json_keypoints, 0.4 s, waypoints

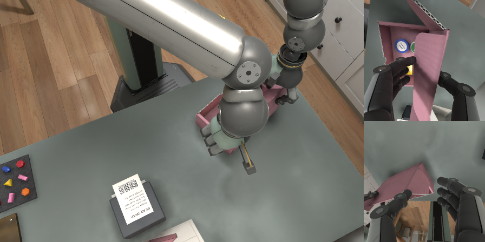R 639 -126 234, -13 19 -97, -26 -95 -15, 50, tips 0 -35 145, 23 33 146, 0 33 147, -23 33 146. L 603 65 185, 3 0 -100, 99 15 3, 47, tips 0 25 144, 23 -24 146, 0 -39 147, -23 -37 147. Base. Camera 769 -356 835, -34 24 -91, 58 81 0
{"right": {"points": [655.2, -149.1, 350.4, 648.3, -92.9, 238.9, 630.4, -159.6, 228.3], "thumb": [0.0, -34.5, 145.3], "index": [23.0, 33.2, 146.4], "middle": [0.0, 33.0, 146.5], "ring": [-23.0, 33.4, 146.3]}, "left": {"points": [599.6, 65.5, 305.1, 636.5, 70.4, 186.2, 570.4, 60.5, 184.1], "thumb": [0.0, 25.4, 143.7], "index": [23.0, -23.8, 146.0], "middle": [0.0, -39.1, 146.5], "ring": [-23.0, -36.5, 146.7]}, "base": [0.0, 0.0, 0.000]}

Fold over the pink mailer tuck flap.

{"right": {"points": [655.4, -148.8, 350.1, 648.5, -92.6, 238.6, 630.6, -159.4, 228.0], "thumb": [0.0, -33.9, 145.2], "index": [23.0, 33.3, 146.3], "middle": [0.0, 33.1, 146.9], "ring": [-23.0, 33.5, 146.2]}, "left": {"points": [605.0, 66.7, 299.1, 638.6, 70.9, 180.2, 579.7, 62.2, 178.2], "thumb": [0.0, 21.8, 143.8], "index": [23.0, -19.3, 146.0], "middle": [0.0, -36.3, 146.5], "ring": [-23.0, -34.0, 146.7]}}
